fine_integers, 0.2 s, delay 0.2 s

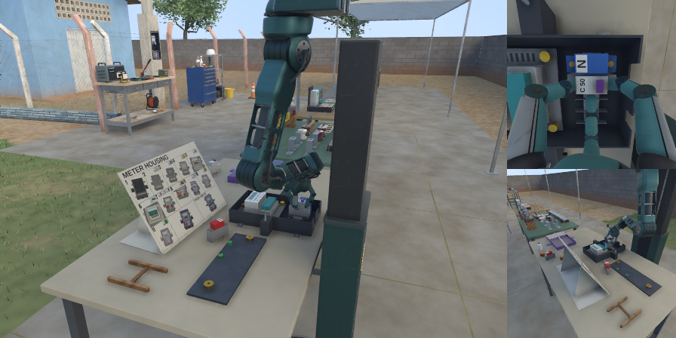R 83 -227 62, 0 -29 -96, -87 47 -15, 30, tips 0 -31 152, 28 16 152, -6 3 143. Base. Camera -189 959 646, 34 -88 -34, -93 -36 0
8302,-22665,6217,15028,-25611,3864,3019,0,-3142,15182,2793,1612,15199,-565,326,14276,0,0,0

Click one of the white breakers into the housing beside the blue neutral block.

8293,-22662,5709,15035,-25636,3798,1111,0,258,13483,-1108,-788,12600,821,-466,13180,-1,0,-2
